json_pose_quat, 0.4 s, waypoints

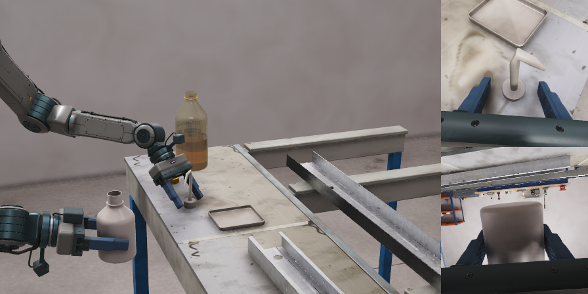R 744 -36 1119, 78 60 -18, -61 79 0, 71. L 605 495 956, 68 -19 -71, -26 -97 0, 68. Camera 1484 -1106 1771, -41 84 -34, 90 44 0
{"right": {"position": [0.744, -0.036, 1.119], "rotation": [0.608, -0.248, 0.726, 0.207], "gripper": 0.071}, "left": {"position": [0.605, 0.495, 0.956], "rotation": [0.051, 0.917, -0.121, 0.377], "gripper": 0.068}}

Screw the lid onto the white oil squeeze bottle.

{"right": {"position": [0.743, -0.036, 1.120], "rotation": [0.609, -0.248, 0.725, 0.207], "gripper": 0.061}, "left": {"position": [0.606, 0.494, 0.953], "rotation": [0.050, 0.917, -0.121, 0.377], "gripper": 0.028}}
